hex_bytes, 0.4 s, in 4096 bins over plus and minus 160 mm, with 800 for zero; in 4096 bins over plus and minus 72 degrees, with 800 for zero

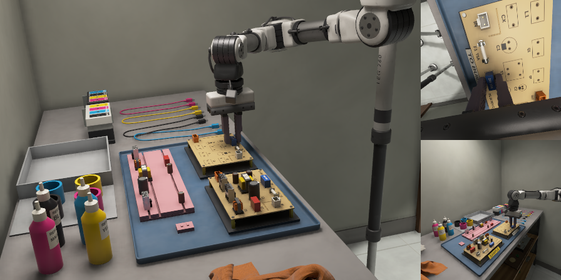R 25 439 1160, 0 100 0, -97 0 -24, 18. Base. Camera 490, -3 36 93, 100 7 0

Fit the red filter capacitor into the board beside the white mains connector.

8078366F0800800800C9D800800800
